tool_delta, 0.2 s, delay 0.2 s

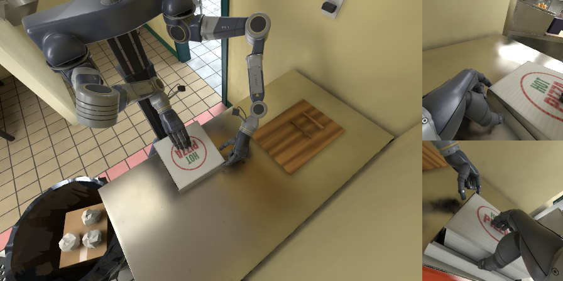R -159 696 423, 13 97 -22, 51 -25 -82, 83, tips 15 -4 124, 21 94 126, 4 95 125, -13 95 122, -28 96 107. L 9 728 348, -70 71 -8, -11 -1 99, 40, tips 15 -9 124, 14 -85 126, 6 -44 74, -10 -40 66, -22 -39 59. Base. Camera 1666, -5 86 51, 100 6 0

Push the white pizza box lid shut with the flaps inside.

R500495504513500500482t501509501i500498500m500498500r500495500l500496502 L501501501500500500498t500500500i501505500m500500500r500500500l500500500 B500500500
